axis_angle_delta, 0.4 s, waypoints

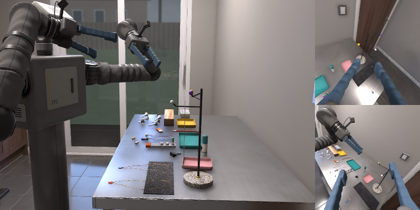R 348 -57 493, 46 84 -29, 85 -33 40, 124. L 416 186 427, 71 -41 -57, -43 -89 11, 43. Camera 936 -900 492, -41 89 -20, 91 41 1

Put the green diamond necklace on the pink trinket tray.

right rotation: 0.52 -0.05 0.85 0.1
left position: 11.3 -6.3 -12.2; rotation: 0.86 -0.05 -0.51 25.7; gripper: 2.2
